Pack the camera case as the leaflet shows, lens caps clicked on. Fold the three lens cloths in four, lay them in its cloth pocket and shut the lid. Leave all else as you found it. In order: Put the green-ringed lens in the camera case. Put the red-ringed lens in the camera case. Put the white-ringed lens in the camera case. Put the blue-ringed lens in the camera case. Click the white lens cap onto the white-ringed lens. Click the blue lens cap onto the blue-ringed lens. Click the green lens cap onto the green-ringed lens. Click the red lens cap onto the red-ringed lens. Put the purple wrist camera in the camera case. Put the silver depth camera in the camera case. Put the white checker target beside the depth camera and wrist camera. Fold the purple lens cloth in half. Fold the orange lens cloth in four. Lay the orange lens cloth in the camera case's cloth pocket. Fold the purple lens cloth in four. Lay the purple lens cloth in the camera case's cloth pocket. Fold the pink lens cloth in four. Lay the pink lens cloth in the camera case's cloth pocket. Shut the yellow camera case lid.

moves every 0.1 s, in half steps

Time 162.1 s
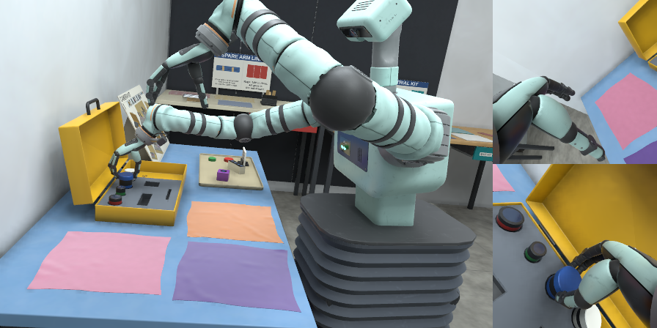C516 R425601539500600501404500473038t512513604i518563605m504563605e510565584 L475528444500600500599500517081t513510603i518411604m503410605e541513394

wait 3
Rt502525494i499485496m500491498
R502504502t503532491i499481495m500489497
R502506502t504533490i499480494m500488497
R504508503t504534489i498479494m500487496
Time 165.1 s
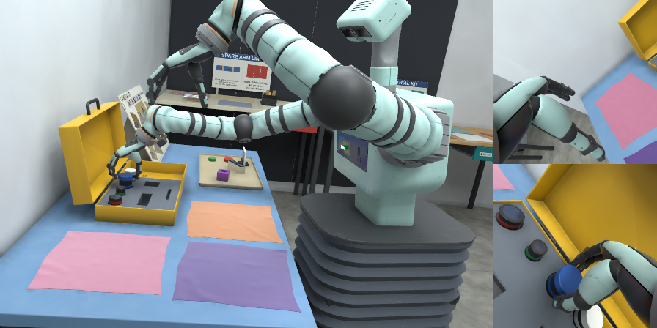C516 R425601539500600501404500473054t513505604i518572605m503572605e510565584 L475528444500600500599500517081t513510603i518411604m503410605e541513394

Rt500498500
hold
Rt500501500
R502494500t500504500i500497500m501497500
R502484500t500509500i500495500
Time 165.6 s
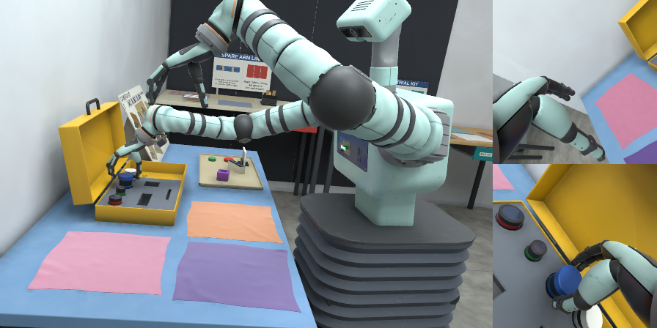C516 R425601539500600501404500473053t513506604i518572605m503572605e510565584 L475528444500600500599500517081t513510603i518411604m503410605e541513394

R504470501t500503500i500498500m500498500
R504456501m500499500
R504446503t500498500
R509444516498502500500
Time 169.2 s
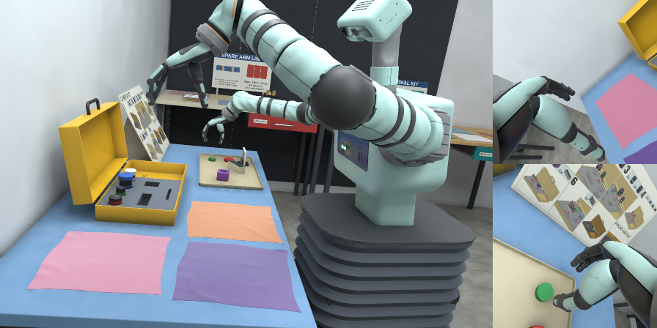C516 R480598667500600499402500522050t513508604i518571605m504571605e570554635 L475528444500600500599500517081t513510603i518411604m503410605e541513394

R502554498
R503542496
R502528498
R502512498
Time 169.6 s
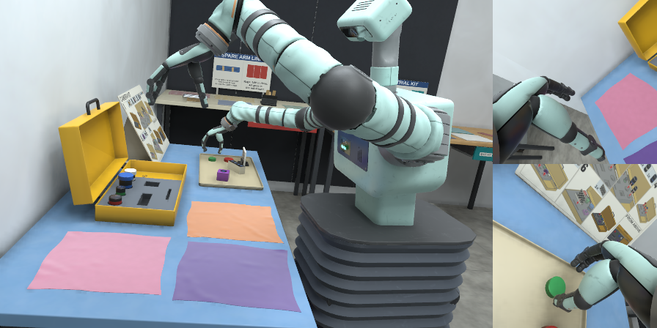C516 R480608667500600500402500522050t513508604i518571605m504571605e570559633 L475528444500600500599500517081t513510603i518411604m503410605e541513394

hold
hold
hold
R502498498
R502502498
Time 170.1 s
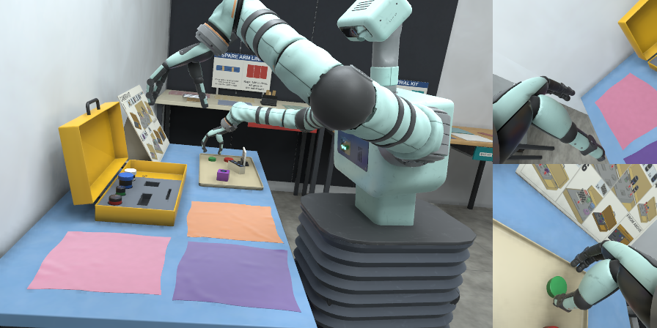C516 R480609667500600500402500522050t513508604i518571605m504571605e570560633 L475528444500600500599500517081t513510603i518411604m503410605e541513394

R502504498
R502506498
R502506498
R504506499502502500500
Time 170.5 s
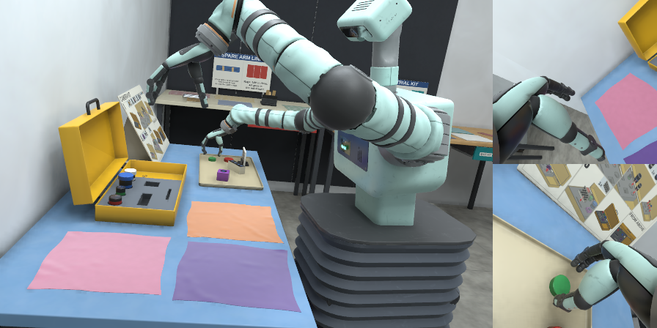C516 R480611667500600500403500522050t513508604i518571605m504571605e569561632 L475528444500600500599500517081t513510603i518411604m503410605e541513394

R504508499
R502508498
R502506498
R502506498
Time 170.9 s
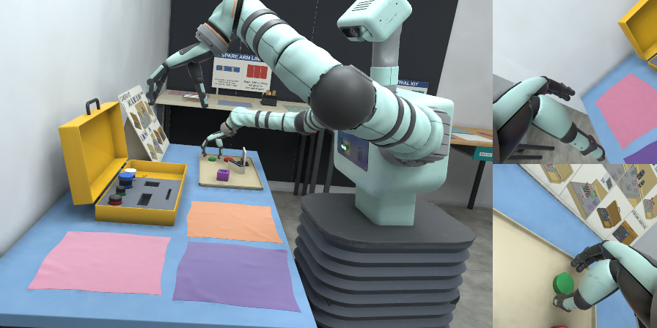C516 R480614667500600500403500523050t513508604i518571605m504571605e569562632 L475528444500600500599500517081t513510603i518411604m503410605e541513394

R502508498
R502506498
R502504498
R502502498
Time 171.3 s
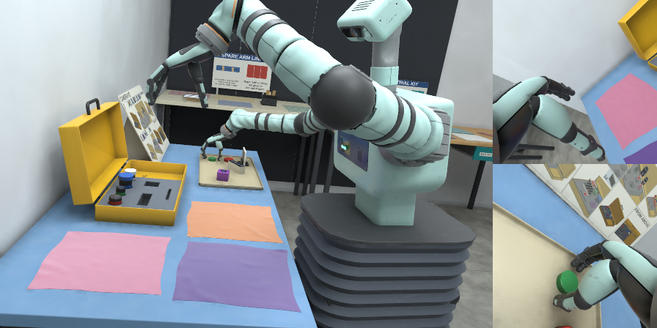C516 R480616667500600500403500523050t513508604i518571605m504571605e569564631 L475528444500600500599500517081t513510603i518411604m503410605e541513394

hold
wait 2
Rt500505500i500495500m500495500
hold
Rt500505500i500495500m500495500
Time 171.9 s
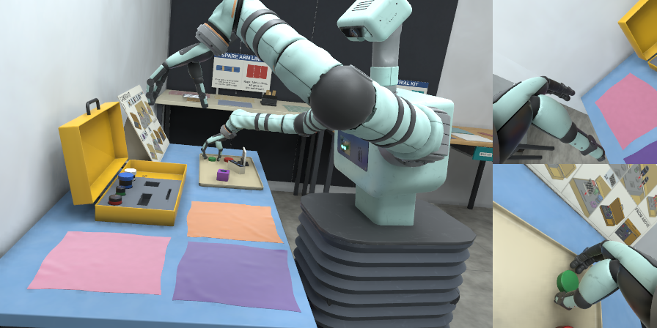C516 R480616667500600500403500523042t513512604i517567605m504567605e569564631 L475528444500600500599500517081t513510603i518411604m503410605e541513394

Rt500504500i500495500m500495500
Rt500504500i500495500m500495500
Rt500504500i500495500m500495500
Rt500504500i500495500m500495500
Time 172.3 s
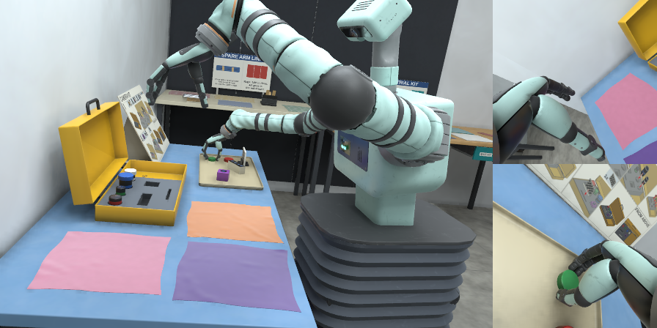C516 R480616667500600500403500523032t513516604i517561605m504561605e569564631 L475528444500600500599500517081t513510603i518411604m503410605e541513394

Rt500504500i500495500m500495500
Rt500504500i500495500m500495500
Ri500498500m500499500
Rt501511498i500494499m500498499
Rt501519495i500490497m500495498
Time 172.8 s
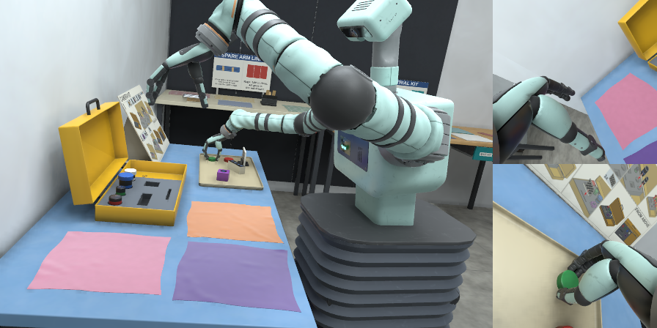C516 R480616667500600500403500523028t513517605i518558606m504558606e569564631 L475528444500600500599500517081t513510603i518411604m503410605e541513394

Rt502521494i500488496m500494497
Rt502521494i499486496m500491497
hold
hold
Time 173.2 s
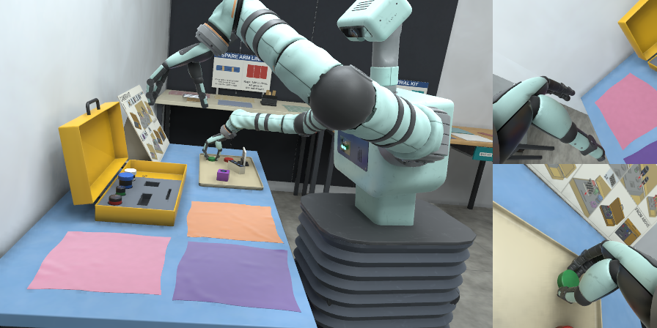C516 R480616667500600500403500523025t513519604i518557605m503557605e569564631 L475528444500600500599500517081t513510603i518411604m503410605e541513394

R502484498
R502468498
R503454496
R504442499
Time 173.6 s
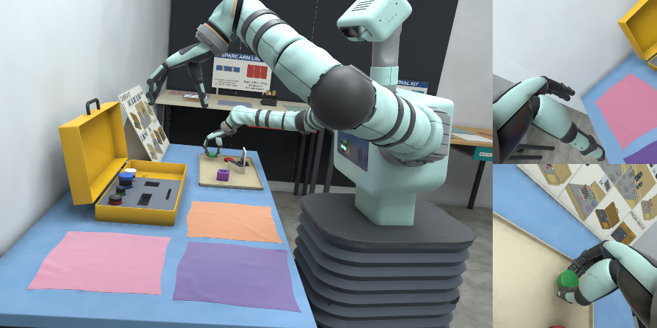C516 R480611667500600500403500523025t513519605i517557605m503557605e570561633 L475528444500600500599500517081t513510603i518411604m503410605e541513394

R502424498
R501416496
R498422487
R494432477
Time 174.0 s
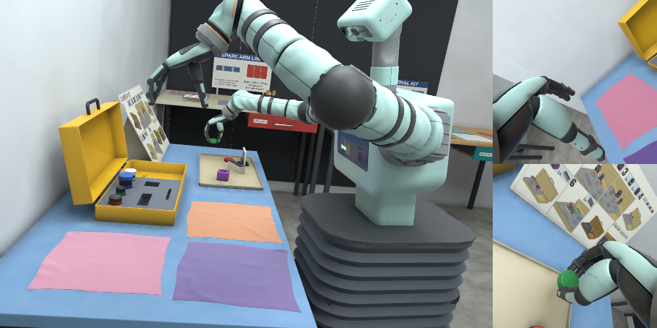C516 R480595666500600501403499523025t513519605i517557605m503557605e571552635 L475528444500600500599500517081t513510603i518411604m503410605e541513394

R489452459500496498500
R482470442500492500500t500521494m501493498
R476484429498492500500
R474492420498492500500
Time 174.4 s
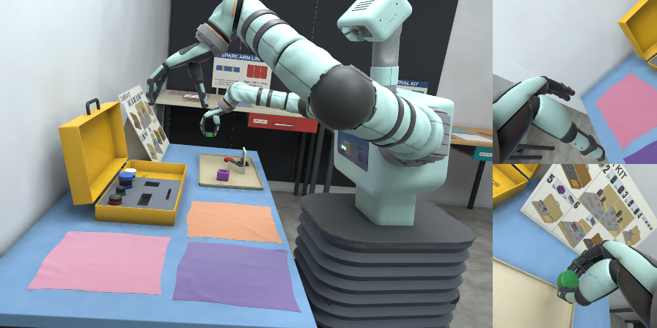C516 R476588656500600501402500519025t513519605i517557605m503557605e570547636 L475528444500600500599500517081t513510603i518411604m503410605e541513394

R472496418500492500500
R473496416500492502500
R473496416498492502500
R472494418498490500500
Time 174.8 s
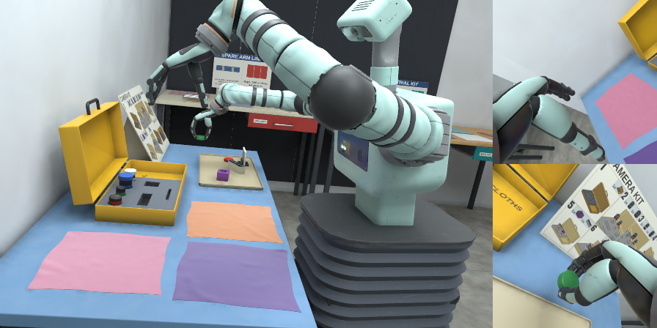C516 R469588636500600501401500513025t512519604i517557605m503558605e565544636 L475528444500600500599500517081t513510603i518411604m503410605e541513394

R474496418500490500500
R472496418500492502500e461510489
R472496418498492502500e458518486
R473494416498492500500e454518484
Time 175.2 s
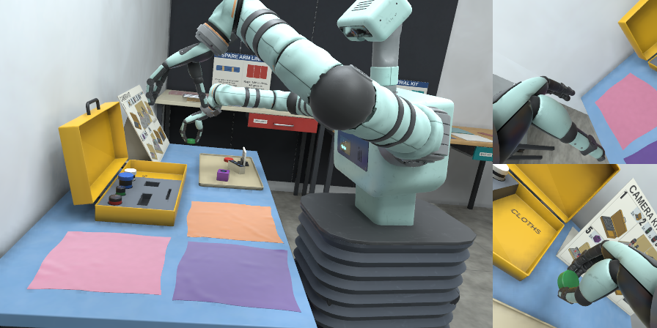C516 R462588618500600501400500506025t512519604i517557605m503558605e557545633 L475528444500600500599500517081t513510603i518411604m503410605e541513394

R472494418500492500500
R472496418500490502500
R475496416500490502500t503521494m500492497
R474496418498492502500
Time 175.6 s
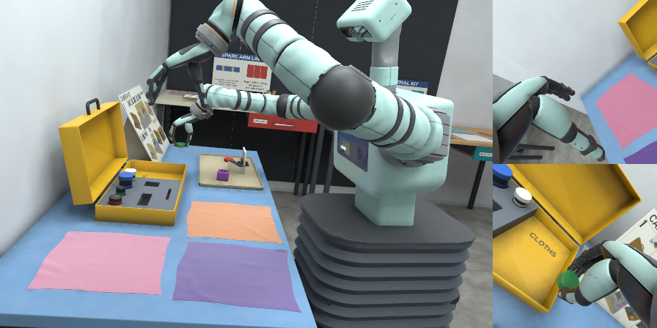C516 R455588599500600501400500500025t512519604i517557605m503558605e546550629 L475528444500600500599500517081t513510603i518411604m503410605e541513394

R472496418498492500500
R473496416500492500500
R473496416500492502500
R472496418500492502500
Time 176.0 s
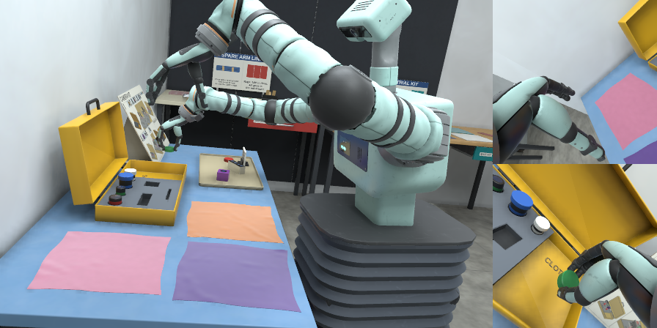C516 R448588581500600501400500494025t513519605i517557605m503557605e534555620 L474528444500600500599500517081t513510603i518411604m503410605e541513394

R474494418500492502500
R474494418500490500500
R472496418498492500500
R472496418498492502500
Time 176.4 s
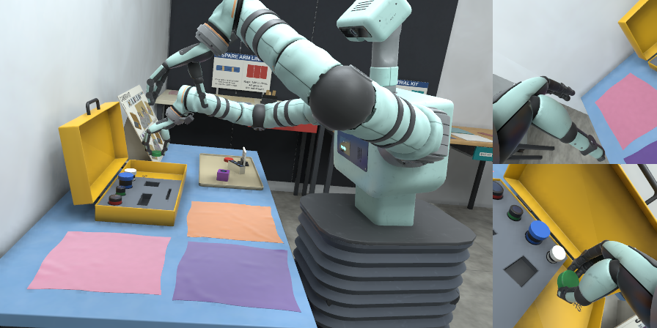C516 R441588563501600500401501487025t513519605i517557605m503557605e522559609 L475528444500600500599500517081t513510603i518411604m503410605e541513394

R474496418500492502500
R474496418500492502500
R472496418500492502500
R472496418500492502500
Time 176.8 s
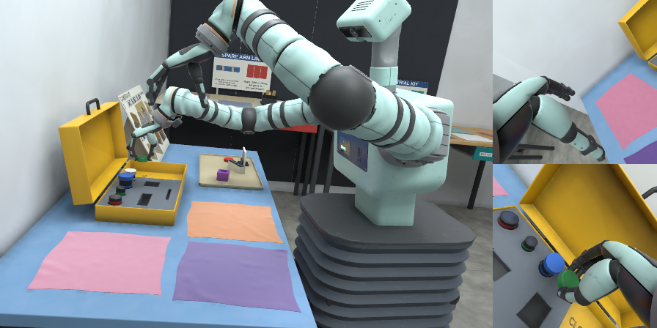C516 R435588547500600500402500482025t513519605i517557605m503557605e513560595 L475528444500600500599500517081t513510603i518411604m503410605e541513394

R474496420500492502500
R474498420500492502500
R476506429500492502500
R482518444500494502500
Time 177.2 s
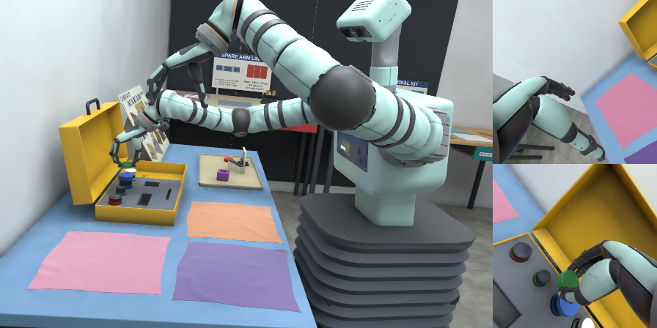C516 R428588528500600501403500475025t513519605i517557605m503557605e506559579 L475528444500600500599500517081t513510603i518411604m503410605e541513394

R490532468
R498544487
R502540498
R502530502
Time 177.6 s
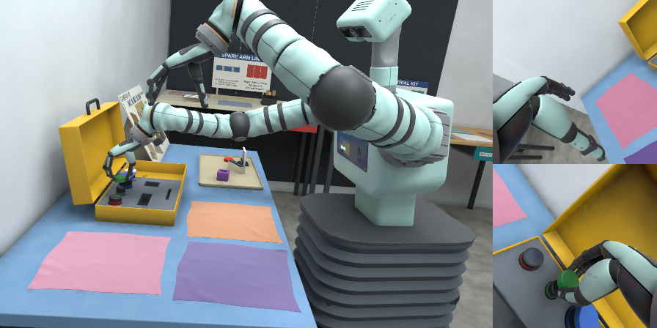C516 R426597522500600500404500474025t513519605i517557605m503557605e506562574 L475528444500600500599500517081t513510603i518411604m503410605e541513394

R502514502
R504502501500498500500
R504496501t501521494m501492498
hold
